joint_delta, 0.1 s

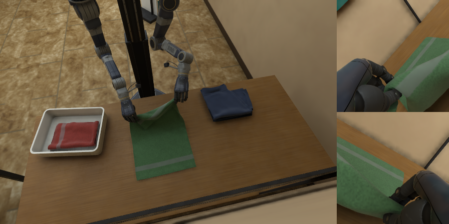R joints -22 -5 6 88 -7 -29 23, 492 -87 108, 27 20 -94, 96 0 28, 0, tips 15 38 125, 23 53 127, 5 53 128, -12 47 121, -27 49 109. L joints 79 -13 -60 110 27 -64 -50, 468 177 209, 28 -8 -96, -88 37 -29, 0, tips 24 -56 121, 21 -74 125, 5 -47 125, -13 -56 122, -28 -58 109. Torso joints 760. Base. Camera 1041 16 1079, -50 9 -86, 20 98 -1

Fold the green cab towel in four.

R498487478484432498563499t503528488i496483493m499488494r500500500l500500500 L485423565505464502432500t495489494i500507499m500507497r500499500l500500500 B500500500
